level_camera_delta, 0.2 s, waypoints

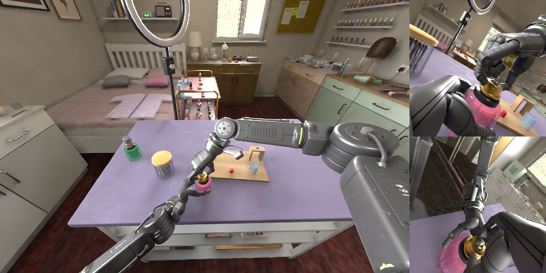R -8 425 298, -1 100 0, -88 0 -48, 22, tips 14 15 90, 14 63 91, 5 36 62, -8 34 56, -18 33 50. L 1 468 301, 91 22 34, 33 10 -94, 56, tips 13 -4 104, 17 -73 105, 3 -73 105, -11 -74 102, -23 -71 92. Base. Camera 518, 0 62 78, 100 0 0

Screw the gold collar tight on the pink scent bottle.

R500501500500492499494t500504500i500495500m500500500r500500500l500500500 L500500500500500500485t502465493i500518498m500508499r501505501l501502500 B500500500
